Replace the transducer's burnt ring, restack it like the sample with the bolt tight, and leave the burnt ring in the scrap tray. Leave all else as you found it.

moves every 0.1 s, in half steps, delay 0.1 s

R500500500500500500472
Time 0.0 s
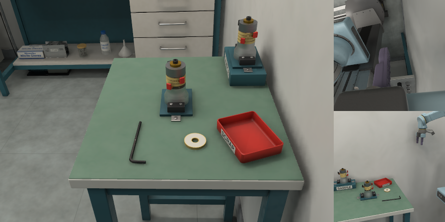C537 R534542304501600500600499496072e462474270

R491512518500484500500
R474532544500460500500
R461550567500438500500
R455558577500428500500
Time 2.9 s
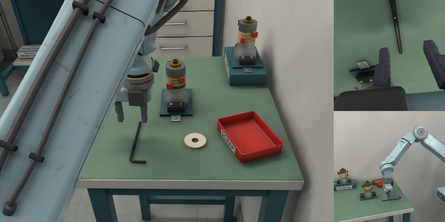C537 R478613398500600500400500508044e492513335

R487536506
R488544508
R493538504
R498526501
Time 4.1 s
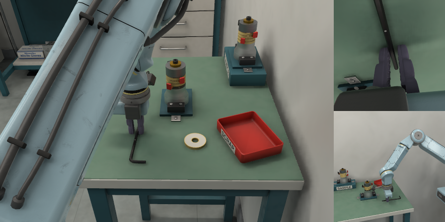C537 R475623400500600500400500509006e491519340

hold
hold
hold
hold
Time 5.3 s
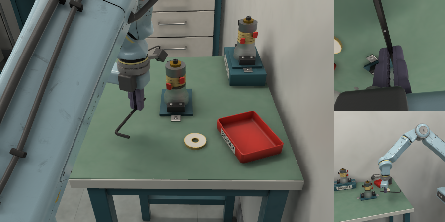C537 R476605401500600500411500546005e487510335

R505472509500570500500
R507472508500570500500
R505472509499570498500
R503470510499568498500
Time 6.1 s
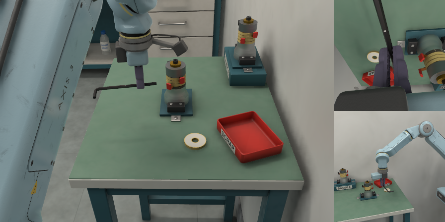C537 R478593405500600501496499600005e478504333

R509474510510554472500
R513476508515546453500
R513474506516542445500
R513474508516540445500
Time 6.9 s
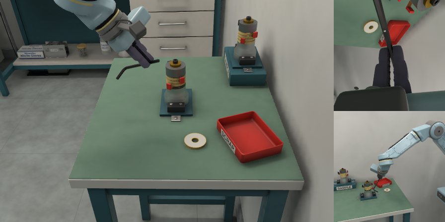C537 R483582408562579503550458576005e447501336

R509470503513542443500
R509470503513542443500
R509470501516542445500
R504474501516542445500
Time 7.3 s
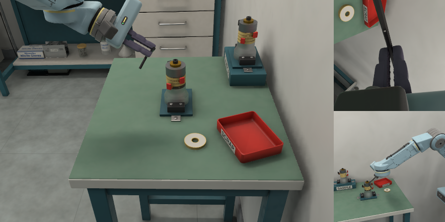C537 R485575409586548486548430552005e432512343

R503476501514542445500
R502480499513542443500
R501484497514542445500
R499492498513538450500
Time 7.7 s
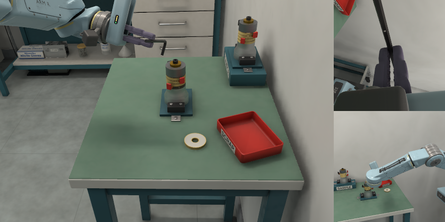C537 R486570409591515461528409529005e422531353

R501518502508526466500
R501540504
R503530501
hold
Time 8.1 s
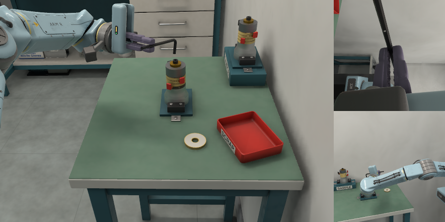C537 R486574409585500448513403521005e422550360

hold
hold
R502510499
R504518499
R502518499
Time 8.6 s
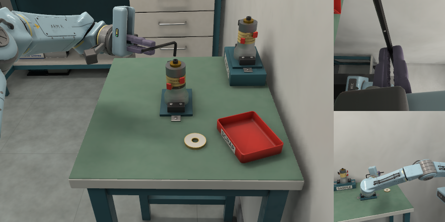C537 R486575409585501448513403521005e423551360

R500512500
R500506500
R503504501
R503502501500500500500
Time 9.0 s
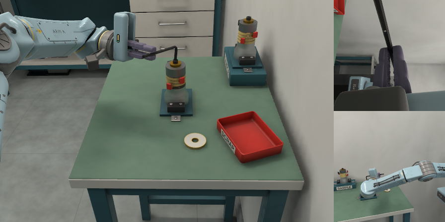C537 R487578409586500448513403520005e423553361

R503506501503500497500
R499516496512500492500
R495524491521500487500e496500499
R495530491525500486500e498502501
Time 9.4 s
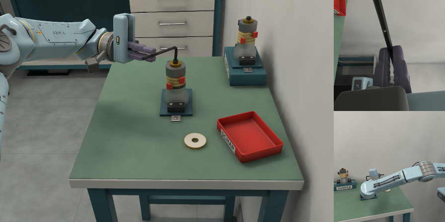C537 R486579409586500448510402516005e422554361

R498530494523500486500
R499522496514500491500
R500510500505500496500
hold
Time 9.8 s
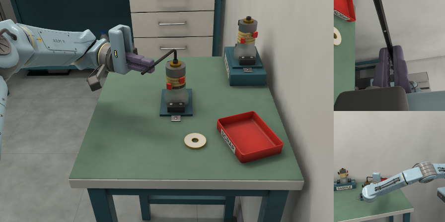C537 R485585407585500448500400500005e422555361

hold
R503500501498500501514
hold
hold
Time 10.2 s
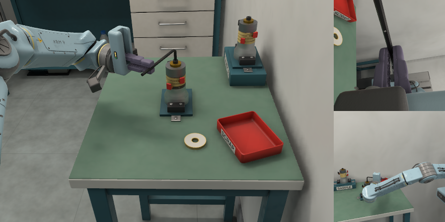C537 R485585407585500448500400500005e422555361

hold
R498502501
R493508504
R488514508501500502500
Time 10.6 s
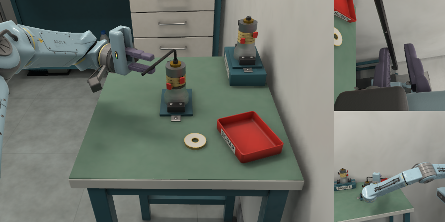C537 R486585407585500448500400500020e422555361

R483512512507500510500
R481506512516500524480
R485504507529500545500
R490508503539500563500
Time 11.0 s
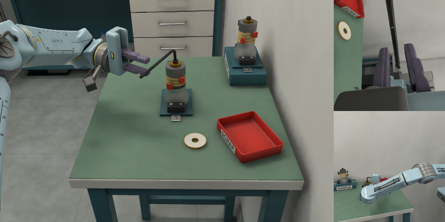C537 R482587409585510448509401495018e423554361

R494506502543502570500
R493506504546502571500
R493504504547502575500
R492500502547500575500
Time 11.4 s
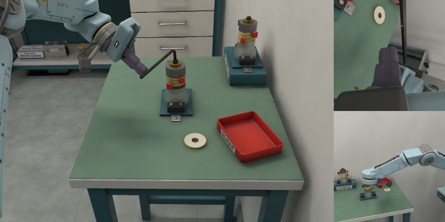C537 R480589410566563459554423467000e434530355

R495500504546500573500
R499498503545502570500
R501496502537502557500
R504498499529500543500
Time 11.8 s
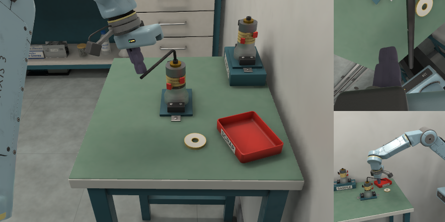C537 R479588411520597487582476449000e454510343

R513500488516500524500
R528500474
R535500472
R538502475
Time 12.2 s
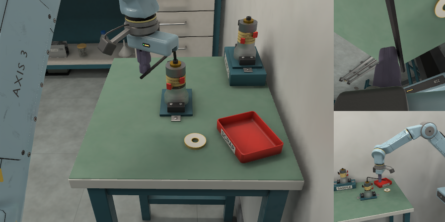C537 R482588408500600501585500447000e464503336

R546504475
R552506473
R556506478
R561504487
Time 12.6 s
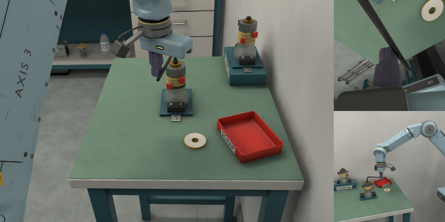C537 R489587404499600501585501448000e468502334

R571504498492500501500
R577502511485500500500
R570502530484500497500
R558502544484500490500
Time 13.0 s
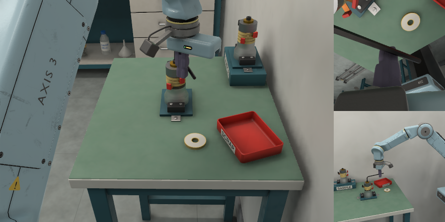C537 R503588404499600496585498447000e476507337

R552502551486498488500
R543504564495498483500
R537502583509498474500
R524502602519496469500
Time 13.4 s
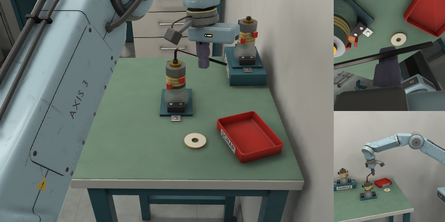C537 R515588415508599487584486448000e479524348

R497502616534496475500
R464502625546494485500
R425500606542496508500
R388498578533496530500
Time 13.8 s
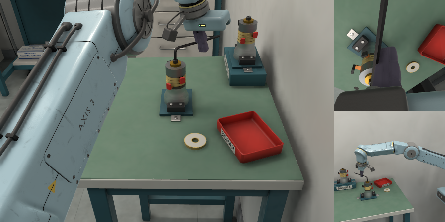C537 R515588439525596510583484447000e476539357

R374498527513496540500
R370496481496496541500
R394496444488496535500
R424498421484498528500
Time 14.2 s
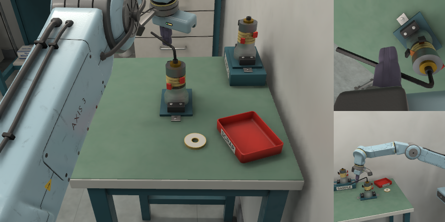C537 R490588446500598520585511448000e471534356

R454498403479498521500
R487498387473498515500
R526498378467498508500e525446454
R572498389465498496500e532472469
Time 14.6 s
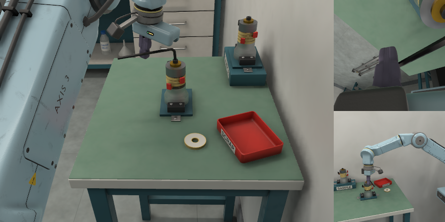C537 R479588426484599505584517448000e471517346

R605498420468496485500e529500491
R624500467477496474500
R626502512488496468500
R602502549500496468500
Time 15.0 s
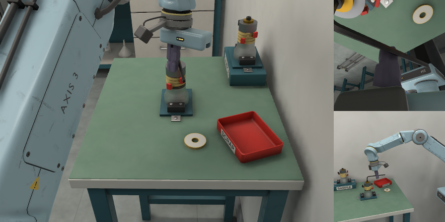C537 R500587410494599484585497447000e478516344

R578500574510496472500
R548502598524496469500
R518504622538496463500
R499500601536496469500
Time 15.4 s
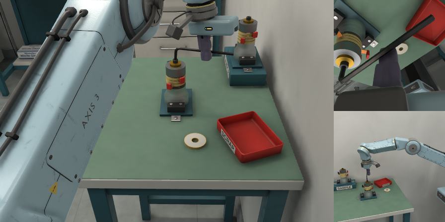C537 R517588425516598492584482448000e480533353

R496498552
hold
hold
R498500501502500499500
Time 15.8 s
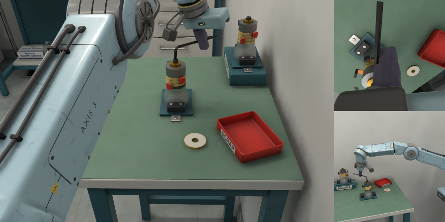C537 R517588438528596507582480446000e477539357

hold
R490500509505498503500
R453502544519496515500
R413500570529494526500
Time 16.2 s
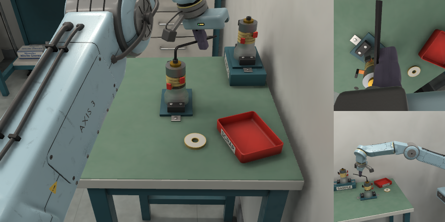C537 R516588439528596510582481446000e477538356

R382500550518496536500
R371498512505496541500
R392498470494496535500
R416498441488498529500
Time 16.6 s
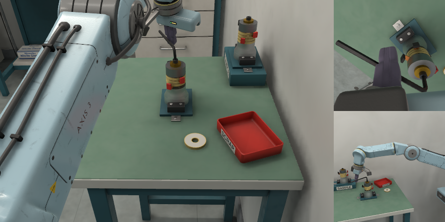C537 R493588448503597522585509448000e473537357

R437498419483498524500
R463498392475498521500
R500496374469498514500
R545498377466496505500
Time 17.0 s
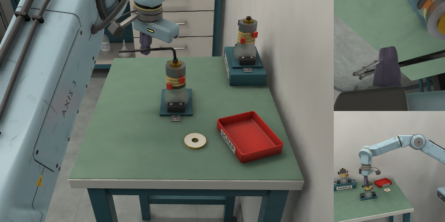C537 R479588431485598509584518448000e473519348

R584500400466496492500e532482475
R617500438471498480500
R628500480479498473500
R619502525490496470500
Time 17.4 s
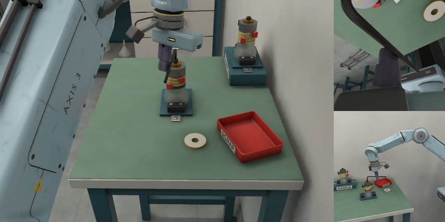C537 R495587410490599487585501447000e479514342

R603500560504496467500
R575502596519496460500
R541502621533496458500
R492502633544494473500
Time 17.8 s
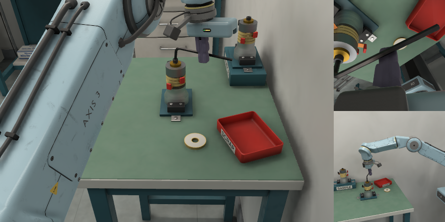C537 R516587422514598489584482448000e481530351

R448500621549494497500
R407500591538496521500
R380500553522496537500
R378498505504496539500
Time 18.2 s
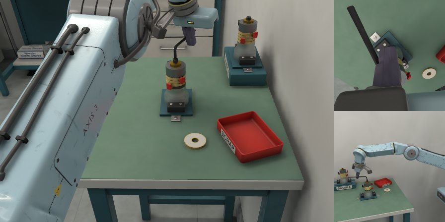C537 R506587446517597520585496447000e476540357

R385494463491496537500
R410496430484496530500
R442498409480498523500
R473498395476498518500e521426447
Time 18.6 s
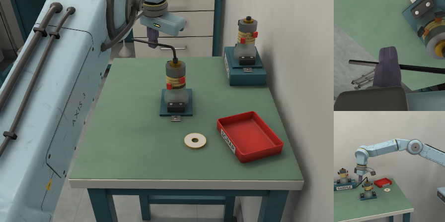C537 R482587440491598516584516449000e473527352

R509500384472498511500
R550498381467498502500
R590498402465496490500
R618500441471496480500
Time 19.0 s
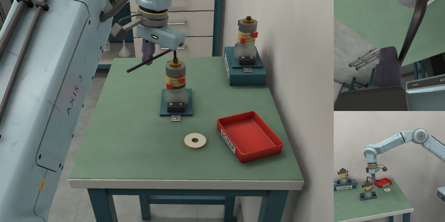C537 R483587416484599497584512447000e478514342

R633502489482498470500
R625500531493498466500
R595502566506496467500
R568502589517496467500
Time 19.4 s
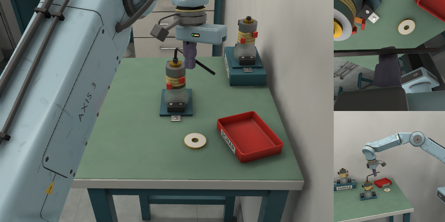C537 R509587413502599484585489448000e482521346

R533500609530496469500
R496502627543494471500
R449502617548494491500
R409500596541494516500
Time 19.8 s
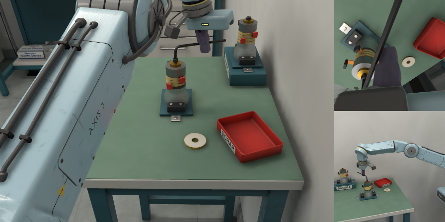C537 R516587435524597505583482447000e480538355

R390498556523496533500
R383500516506496538500
R395498479491498532500
R415496451482498523500
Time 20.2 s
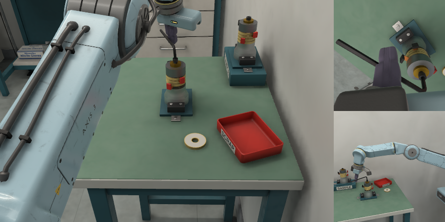C537 R494587448504597522585508449000e475537357

R436498438477500514500
R457496432478500503500e491446473
R477498436480500496500
R493498444485500492500
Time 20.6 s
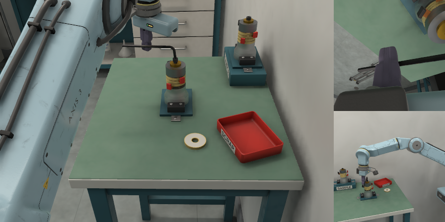C537 R479587436494600508585509448000e472526352

R499500458491500492500
R500498473496498493500
R502500487
R501502496
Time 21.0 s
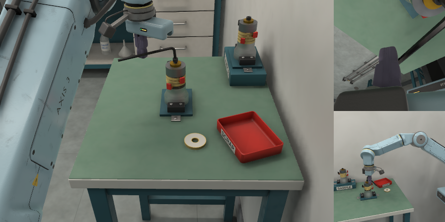C537 R478586426499600501585501448000e471518347

hold
R500498500
hold
hold
R500474500
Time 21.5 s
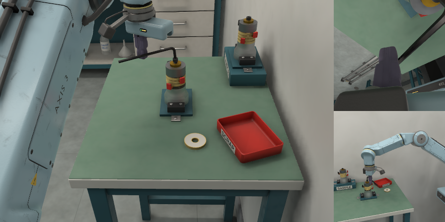C537 R478586426500600500585500448000e470517347

R503452501500504500500
R513462502500522500500
R527490504499544498500
R538504509499564498500
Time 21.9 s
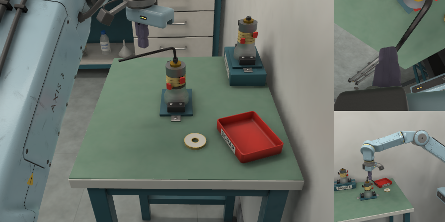C537 R480580426500600500579500438000e470516346

R545502509500576500500
R542500508500568500500
R532500507500550500522
R516500503500528500500
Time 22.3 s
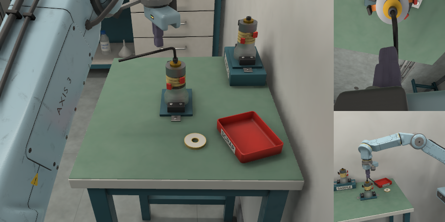C537 R489580428500600500539500408000e471520349

hold
hold
R500500500
hold
